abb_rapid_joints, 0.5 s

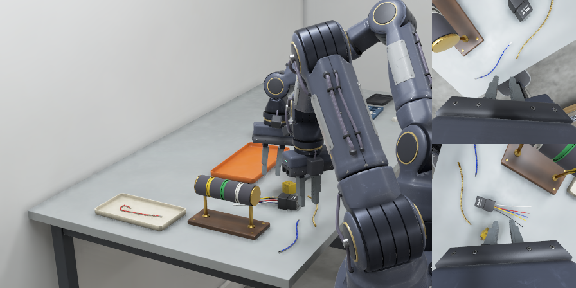R joints 41 33 33 96 -32 55 -111, 473 -322 935, 5 18 -98, 90 43 12, 24. L joints -55 54 1 90 -15 54 22, 320 -169 945, -1 0 -100, -70 -72 0, 24. Torso joints 537. Base. Camera -175 1271 1654, 42 -84 -35, -90 -44 -4
T_ROB_R: MoveAbsJ [41.2,32.6,33.0,95.8,-32.2,55.2,-111.1], vmax, fine, tool0;
T_ROB_R: g_MoveTo 23.6;
T_ROB_L: MoveAbsJ [-54.8,53.5,0.8,90.4,-14.5,53.8,21.6], vmax, fine, tool0;
T_ROB_L: g_MoveTo 23.9;
Set_torso [537.1];
Set_base [0.0,0.0,0.0];

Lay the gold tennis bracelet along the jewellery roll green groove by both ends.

T_ROB_R: MoveAbsJ [46.6,27.7,29.6,109.2,-43.7,47.8,-122.4], vmax, fine, tool0;
T_ROB_L: MoveAbsJ [-54.9,64.9,3.4,81.0,-17.4,52.4,14.2], vmax, fine, tool0;
T_ROB_L: g_MoveTo 20.9;
Set_base [0.1,-0.2,0.0];
